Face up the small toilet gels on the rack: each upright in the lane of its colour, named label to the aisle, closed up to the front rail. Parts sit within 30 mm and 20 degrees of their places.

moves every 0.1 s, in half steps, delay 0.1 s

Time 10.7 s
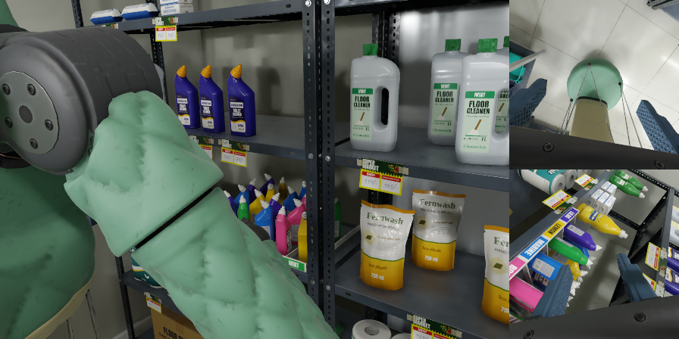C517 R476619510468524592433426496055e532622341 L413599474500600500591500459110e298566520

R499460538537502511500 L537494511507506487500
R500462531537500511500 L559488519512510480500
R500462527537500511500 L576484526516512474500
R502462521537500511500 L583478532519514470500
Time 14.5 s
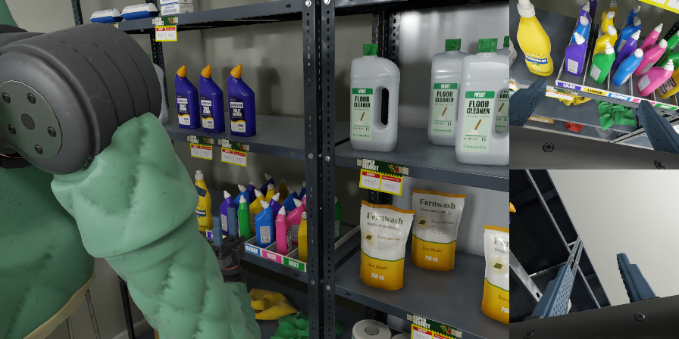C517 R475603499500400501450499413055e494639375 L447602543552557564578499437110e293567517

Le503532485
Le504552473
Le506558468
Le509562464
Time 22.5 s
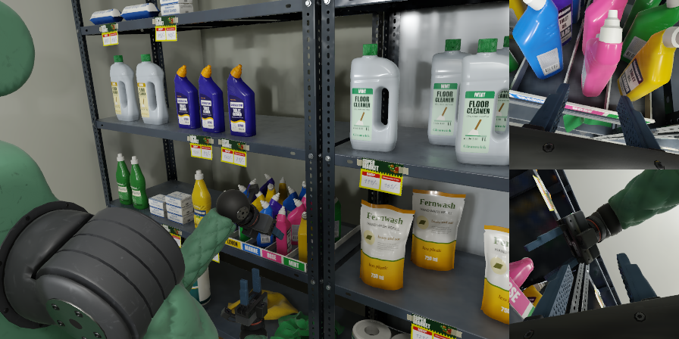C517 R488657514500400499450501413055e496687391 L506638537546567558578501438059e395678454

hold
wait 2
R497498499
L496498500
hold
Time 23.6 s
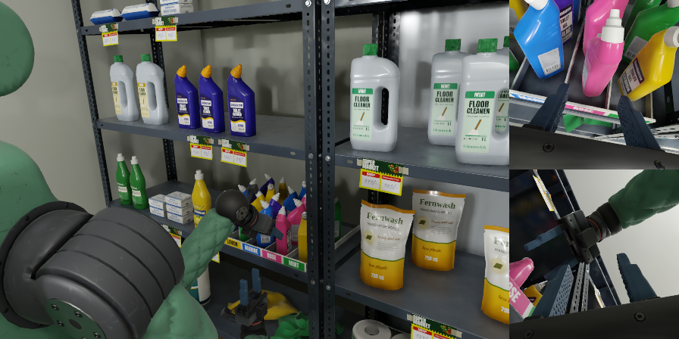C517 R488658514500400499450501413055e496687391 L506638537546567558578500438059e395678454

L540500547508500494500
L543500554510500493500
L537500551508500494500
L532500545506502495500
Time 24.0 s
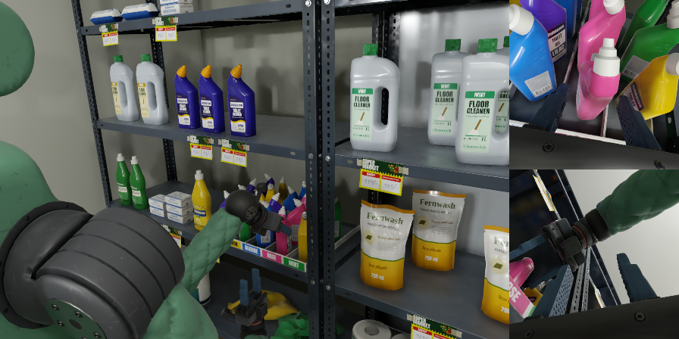C517 R488658514500400499450500413055e496687391 L514639546549562561578500438059e398675458

L514498524504502496500
L502496508
L497496499
L497496499500500500460
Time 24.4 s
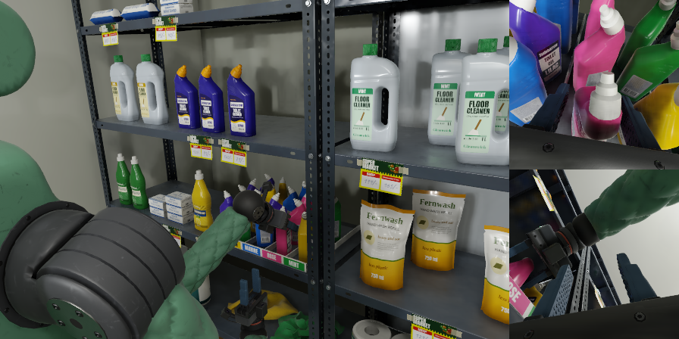C517 R488658514500400499450500413055e496687391 L518639552551559563578500437059e400673461

L497498499500500500460
L497498499500500500460
L497498499500500500464
R497496499500496500500 L496496497
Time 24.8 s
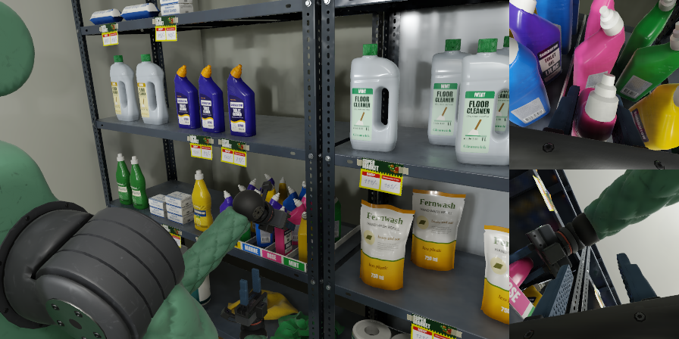C517 R488658514500400499450501413055e496687391 L518639552551559563578500437036e400673461

R497496499499480498500 L495480494501500497500
R497498499499460498500 L490464489
R497496499500434500500 L481450476504500498500
R497496499502414499500 L469446462504500498500
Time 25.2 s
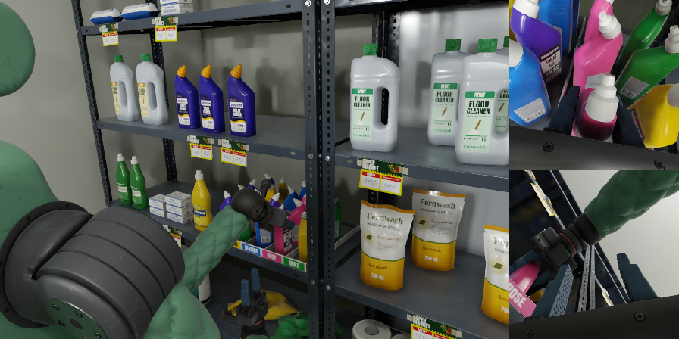C517 R488658514500400500463500407055e499686391 L517636552551558563578500437036e400673461

R497496499502406499500 L454458445
R496496497499406498500 L443474432
R496496497499406498500 L434488423498500501500
R497496499502410499500 L432496420e459532463
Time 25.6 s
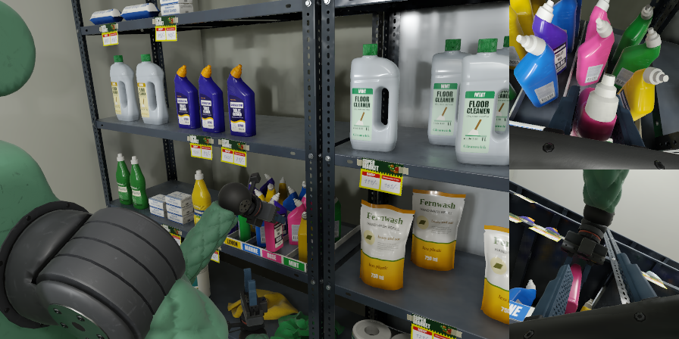C517 R488658514500400500529500404055e510681394 L509628541552557564578500437036e397677456

R496498500502426499500 L436504423498500501500e458532461
R498496501502446499500 L441510429e460530462
R499498498500472500500 L454510445498500501500
R499496498500490500500 L465508457
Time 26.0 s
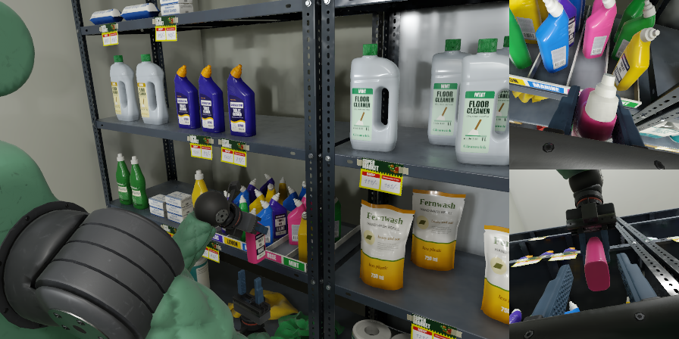C517 R488658514500400499575501434055e518676398 L496629525551558563577500437036e387684447

L479504477498500501500
hold
L497496499
hold
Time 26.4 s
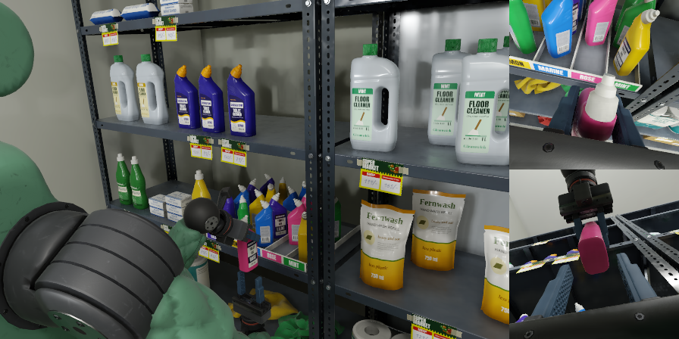C517 R488658514500400499578501437055e518675398 L491630519551559562577500437036e384686444

R497490499
R498460501499502498500
R498428501499504498500
R498418501500506500500
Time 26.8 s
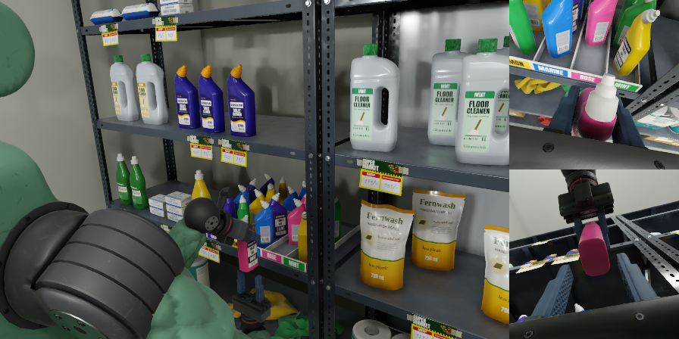C517 R488656514500400499578501437055e519675397 L491630519551559562577500437036e384686444

R496428500500506500500e519488502
R497456499e512490505
R497484499499502498500e503494505
R497498499
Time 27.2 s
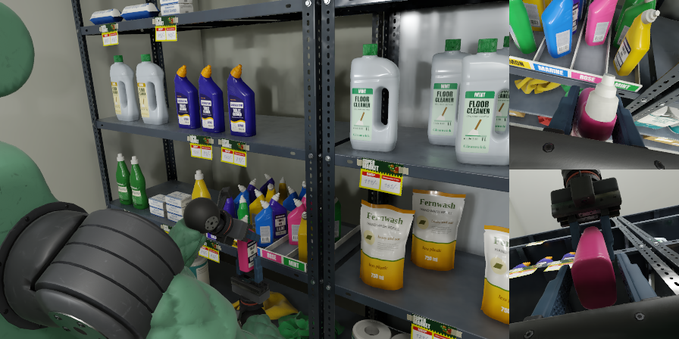C517 R488641515500400500575500434055e524672396 L491630519551559562577500437036e384686444

R497498499500500500460
R497496499500500500460
R497496499500500500460
R497496499500500500460
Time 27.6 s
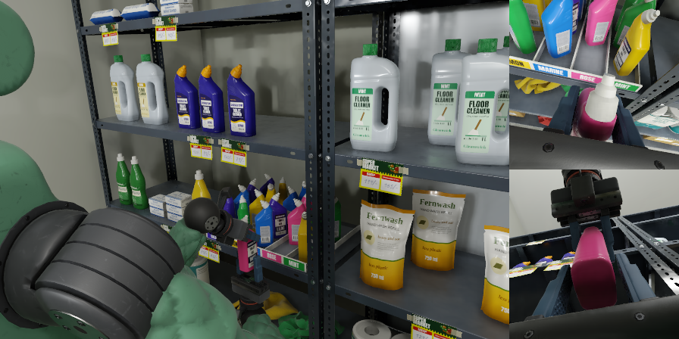C517 R488641515500400500575500434053e524672396 L491630519551559562577500437036e384686444

R497496499500500500490
R497496499500500500490
R497498499500500500490 L499498498500498500540
L497498499500498500540
L497496499500500500540
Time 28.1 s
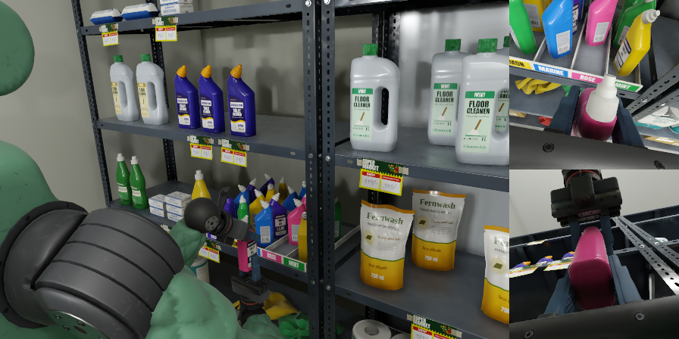C517 R488641515500400500575500434035e524672396 L491630519551559563577500437035e384686444

L497496499499500498526
hold
L496498497500500500500
R497494499502504499500
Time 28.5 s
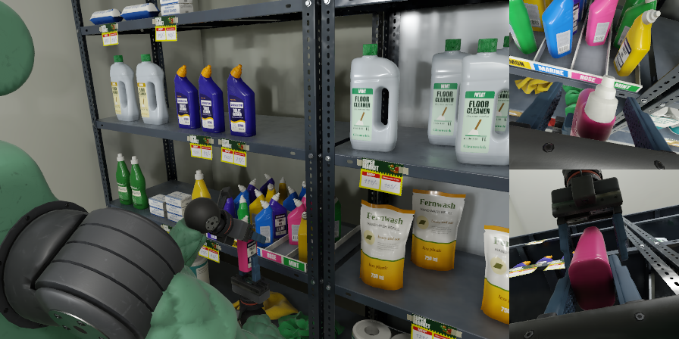C517 R488641515500400500575500434036e524672396 L491630519551559563578500437075e384686443

R497494499502522499500 L497496499504500498500
R497494499500544500500 L498494501508500494500
R496496497500570500500 L500492500514500488500
R496496497500590500500 L499492498515500486500
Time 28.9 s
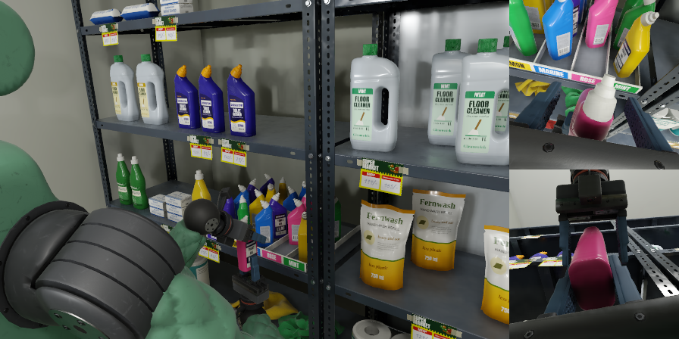C517 R488641515500400500563500422036e521674395 L491630519552556564578500437078e383687443

R497496499500602500500 L499492498514500488500
R499496498500604500500 L498492501512500492500
R499498498501602502500 L498496501506500495500
R497498499501598502500
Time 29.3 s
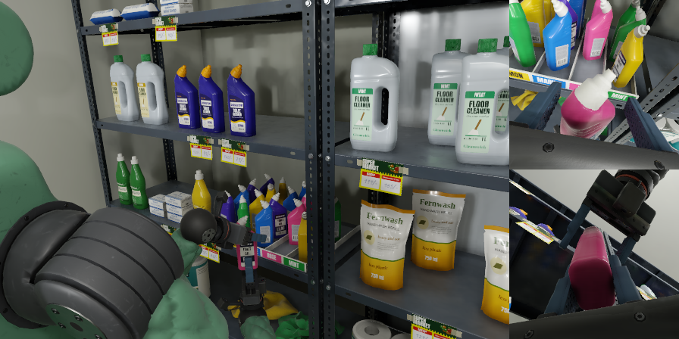C517 R488641515499400500497500400036e509682391 L492629519556545569578500437078e378689441

R497496499500580500500
R497494499498558501500e462514501
R499496498500532500500
hold
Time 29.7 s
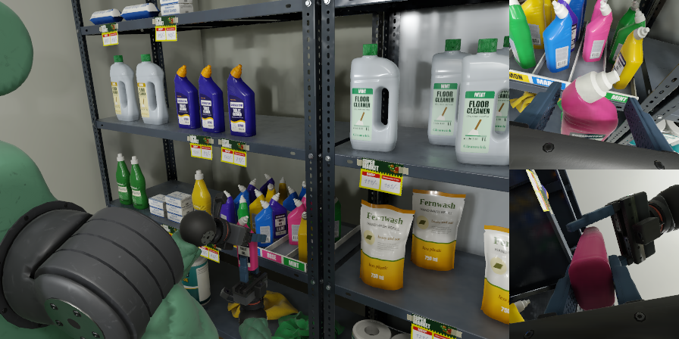C517 R488641515500400500441500419036e497687389 L492629519556544570578500437078e377689441

hold
L497496499500500500460
L497496499500500500460
L497496499500500500460
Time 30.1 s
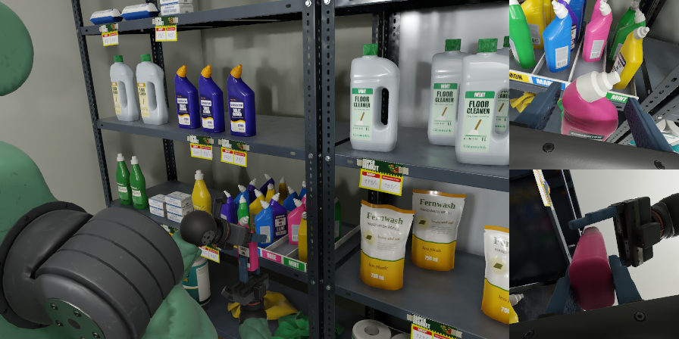C517 R488641515500400500437500422036e497687389 L492629519556544570578500437070e377689441

L497498499500500500490
R496494500500500500519 L497498499500500500490
L499498498500500500490
hold
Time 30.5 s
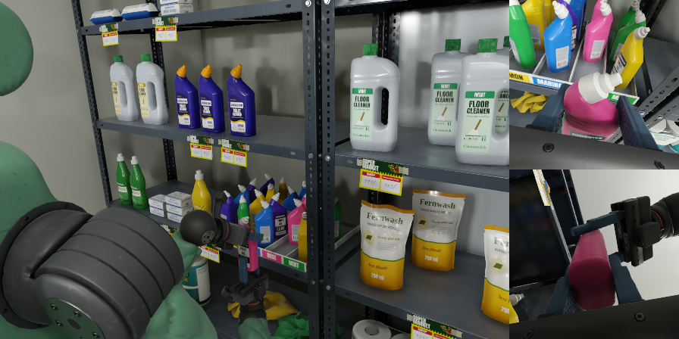C517 R488641515500400500437500422036e497687389 L492629520556545570578500437056e377689441

hold
L497496499502500499490
L496496497502500499490
R497504499 L496496497500500500490
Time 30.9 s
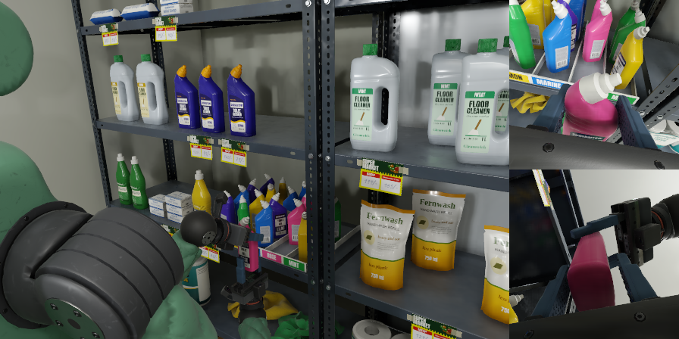C517 R488641515500400500437500422055e497687389 L492629519556544570578501437055e377689441

R497528499
R499556498
R499572498
R497572499
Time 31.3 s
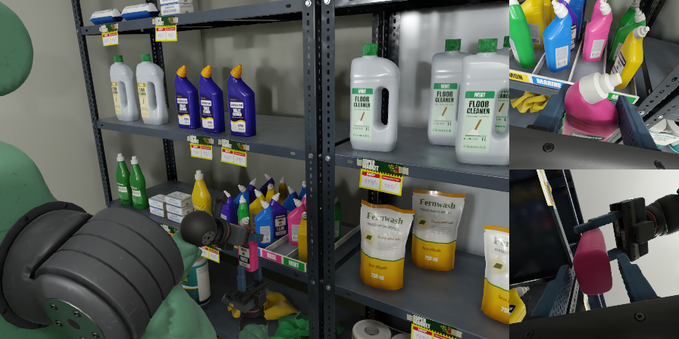C517 R488647515500400500437500422055e495687390 L492629519556544570578501437055e377689441

R497546499
R497512499
hold
hold
hold
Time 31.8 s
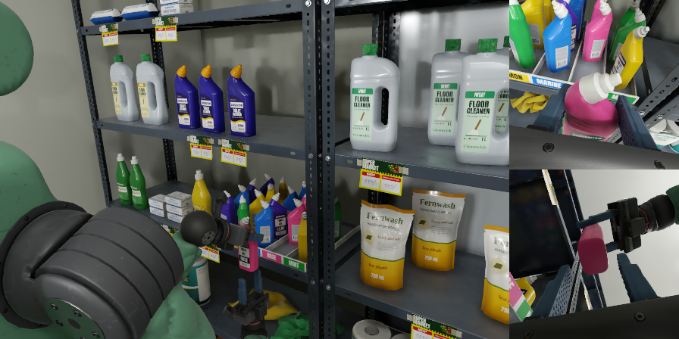C517 R488658515500400500437500422055e493688391 L492629519556544570578501437055e377689441

L498480501
L498460501499500498500
L501438502
L503422501
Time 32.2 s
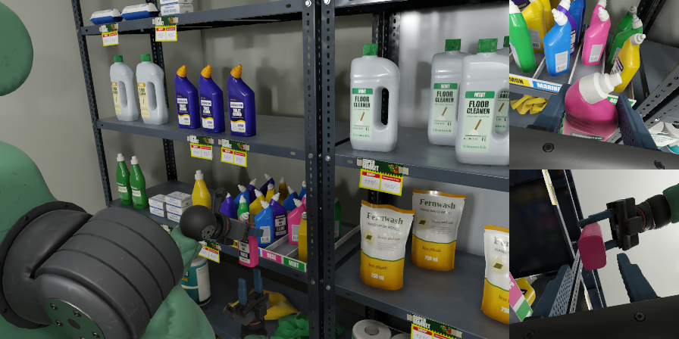C517 R488658515500400500437500422055e493688391 L492624520556544570578500437055e379688442

L503404501
L504394503
L506388504e570450559
L507388505
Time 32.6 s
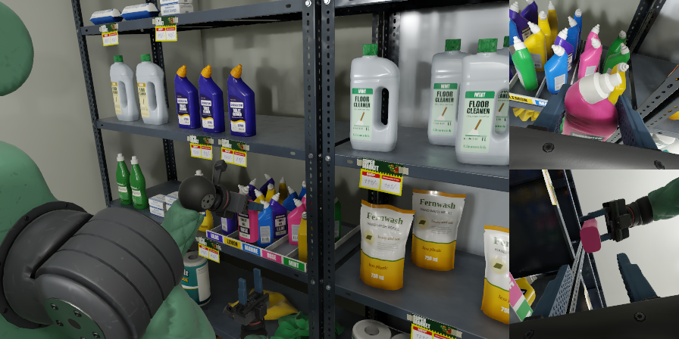C517 R488658515500400500437500422055e493688391 L494605520556544570578500437055e392682450

L508384507e569436566
L508384507e546426595
L510382511e543418599
L510386515e551416582
